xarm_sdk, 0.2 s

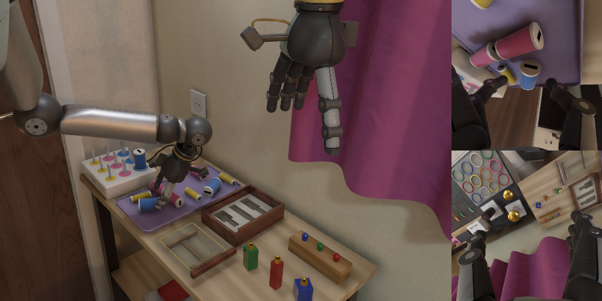R 529 -110 452, 0 0 -100, 0 100 0, 126, tips 0 -75 145, 23 74 147, 0 74 147, -23 74 147. L 345 351 54, -46 21 -86, -11 -98 -19, 60, tips 0 40 145, 23 -103 129, 0 -38 147, -23 -102 129. Base. Camera 283 -573 673, 24 85 -47, 96 -27 0
right.set_servo_cartesian([529.3, -110.1, 451.9, -179.9, -0.1, 180.0])
right.set_gripper_position(850)
right.move_thumb(0.0, -75.3, 145.1)
right.move_index(23.0, 73.7, 146.7)
right.move_middle(0.0, 73.7, 146.7)
right.move_ring(-23.0, 73.7, 146.7)
left.set_servo_cartesian([345.4, 351.0, 53.8, -167.9, 27.9, -0.5])
left.set_gripper_position(404)
left.move_thumb(0.0, 39.9, 145.3)
left.move_index(23.0, -102.5, 129.3)
left.move_middle(0.0, -37.8, 146.6)
left.move_ring(-23.0, -102.5, 129.0)
base.move(0.0, 0.0, 0.0)

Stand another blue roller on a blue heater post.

right.set_servo_cartesian([529.4, -110.0, 451.9, -179.9, -0.1, 180.0])
right.move_index(23.0, 73.6, 146.8)
right.move_middle(0.0, 73.6, 146.8)
right.move_ring(-23.0, 73.6, 146.8)
left.set_servo_cartesian([345.8, 350.9, 39.1, -167.9, 27.8, -0.5])
left.set_gripper_position(273)
left.move_thumb(0.0, 28.7, 144.8)
left.move_index(23.0, -102.0, 129.7)
left.move_middle(0.0, -26.6, 146.6)
left.move_ring(-23.0, -102.6, 128.9)
